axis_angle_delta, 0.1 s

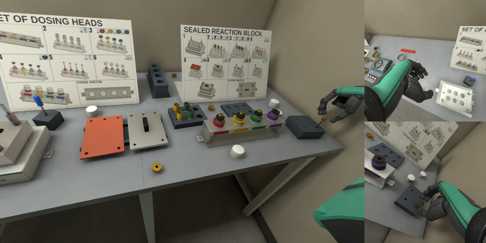R 326 -699 100, 0 0 -100, 97 -22 0, 25, tips 15 27 125, 24 67 126, 7 67 126, -10 40 66, -21 39 60. L 615 381 337, -5 -36 -93, -84 -48 23, 44, tips 15 -17 124, 21 -76 125, 4 -76 125, -12 -76 122, -28 -78 110. Base. Head -26 30. Camera 182 -40 390, 64 -38 -67, -43 -90 10

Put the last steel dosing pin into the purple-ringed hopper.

right position: 0.0 0.0 -1.0; gripper: 2.5; thumb: 0.0 0.0 0.0; index: 0.0 0.0 0.0; middle: 0.0 0.1 0.0; ring: 0.0 0.1 -0.1; little: 0.0 0.0 0.0
left position: 0.0 0.0 0.0; gripper: 4.4; thumb: 0.0 0.1 0.0; middle: 0.0 0.0 0.0; ring: 0.0 0.0 0.0; little: 0.0 0.0 0.0
base: 0.0 0.0 0.0
